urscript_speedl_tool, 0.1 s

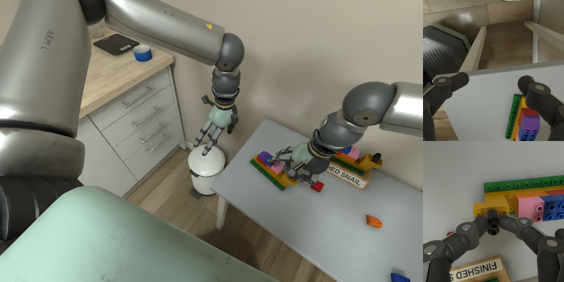R 262 521 265, -4 100 6, -64 -7 77, 8, tips 0 -14 144, 23 79 145, 0 12 145, -23 78 145. L 39 506 411, 1 100 0, 76 0 65, 53, tips 0 36 145, 23 -102 129, 0 -34 146, -23 -103 129. Base. Camera 624, 0 80 61, 100 0 0

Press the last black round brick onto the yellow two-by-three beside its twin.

speedl(in_tool([0.002, -0.004, 0.004, 0.00, 0.00, 0.00]), a=5) # right
rq_move(255) # right
set_thumb([0.000, 0.000, 0.000]) # right
set_index([0.000, 0.000, 0.000]) # right
set_middle([0.000, 0.000, 0.000]) # right
set_ring([0.000, 0.000, 0.000]) # right
speedl(in_tool([0.000, 0.000, 0.000, 0.00, 0.00, 0.00]), a=5) # left
rq_move(146) # left
set_thumb([0.000, 0.000, 0.000]) # left
set_index([0.000, 0.000, 0.000]) # left
set_middle([0.000, 0.000, 0.000]) # left
set_ring([0.000, 0.000, 0.000]) # left
set_base([0.000, 0.000, 0.00])
